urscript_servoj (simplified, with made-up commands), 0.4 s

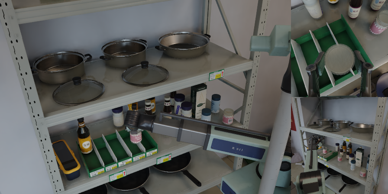R joints -50 98 99 97 -41 -86 75, 603 434 158, 60 -29 -74, -44 -90 -1, 61. Torso joints 628. Base. Camera -533 889 1075, 78 -36 -51, -44 -89 -5
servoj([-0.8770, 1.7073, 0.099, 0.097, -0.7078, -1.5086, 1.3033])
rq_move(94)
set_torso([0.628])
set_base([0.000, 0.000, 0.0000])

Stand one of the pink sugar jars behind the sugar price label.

servoj([-0.8162, 1.6826, 0.142, 0.140, -0.7223, -1.5475, 1.3858])
rq_move(120)
